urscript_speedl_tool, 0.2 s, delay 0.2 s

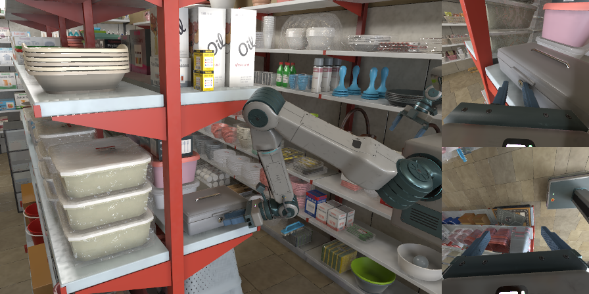R 820 370 1452, -43 90 6, 41 26 -87, 110. L 32 571 1027, -93 34 13, 14 0 99, 30. Camera 1682, 0 29 96, 100 -2 0

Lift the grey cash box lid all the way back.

speedl(in_tool([0.000, 0.001, -0.001, 0.00, 0.00, 0.00]), a=5) # right
rq_move(0) # right
speedl(in_tool([0.139, 0.028, -0.026, -0.15, -0.06, 0.06]), a=5) # left
rq_move(185) # left
